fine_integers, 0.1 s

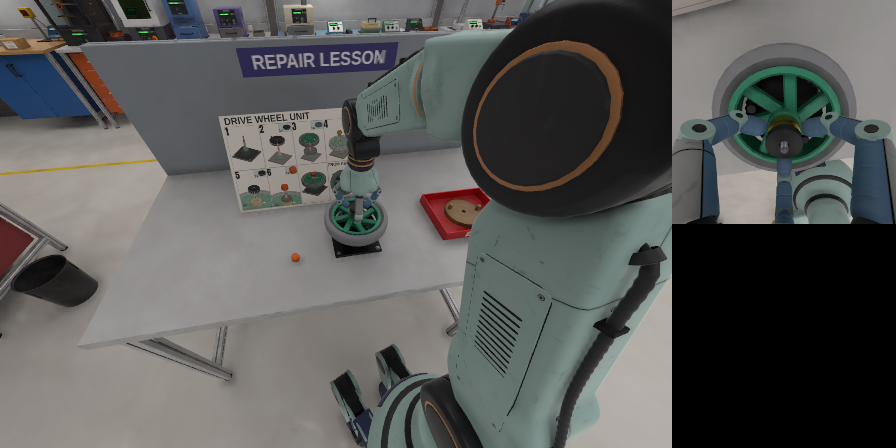R 413 -72 115, 0 0 -100, -85 -53 0, 43, tips 0 -29 133, 25 15 132, -26 15 133. Base. Camera 51 175 556, 59 -30 -75, -45 -89 0
41302,-7246,11526,27415,-15254,9,4279,0,-2921,13284,2464,1532,13233,-2578,1527,13250,0,0,0

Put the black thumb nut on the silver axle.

41297,-7245,11636,30374,-7868,25,4787,0,-3216,13224,2753,1561,13215,-2826,1643,13262,2,3,0
